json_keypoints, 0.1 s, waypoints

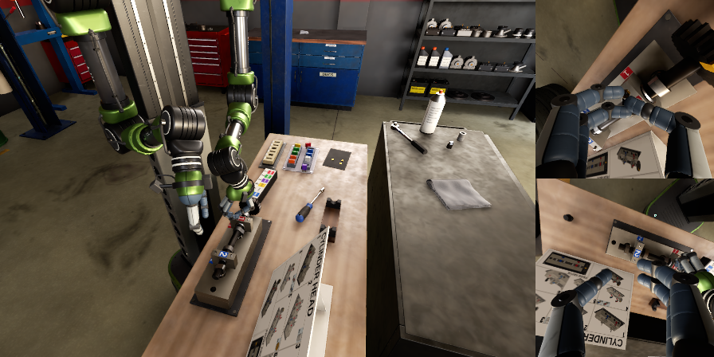R 448 -220 1110, 0 0 -100, -82 57 0, 35, tips 0 -27 146, 12 25 147, -12 25 147. L 341 -57 922, -10 -26 -96, 32 90 -28, 0, tips 0 8 128, 12 -9 132, -12 3 126. Base. Camera 907 -402 1599, -59 52 -62, 68 73 -2
{"right": {"points": [448.2, -220.2, 1229.5, 470.4, -235.6, 1109.5, 425.7, -204.4, 1109.6], "thumb": [0.0, -26.6, 145.6], "index": [11.5, 25.1, 146.7], "middle": [-11.5, 25.0, 146.7]}, "left": {"points": [353.5, -26.2, 1037.1, 344.3, -48.1, 919.1, 337.8, -66.2, 924.7], "thumb": [0.0, 8.1, 127.5], "index": [11.5, -9.3, 132.4], "middle": [-11.5, 2.5, 125.7]}, "base": [0.0, 0.0, 0.000]}

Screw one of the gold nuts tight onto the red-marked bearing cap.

{"right": {"points": [447.8, -221.1, 1229.3, 470.3, -236.7, 1109.4, 425.4, -205.3, 1109.3], "thumb": [0.0, -27.1, 145.8], "index": [11.5, 25.2, 146.6], "middle": [-11.5, 25.1, 146.6]}, "left": {"points": [365.7, -50.0, 1037.0, 344.6, -57.1, 918.6, 326.5, -63.8, 924.0], "thumb": [0.0, -8.0, 117.4], "index": [11.5, 11.6, 115.4], "middle": [-11.5, 8.1, 121.1]}, "base": [-0.3, 0.1, 0.000]}
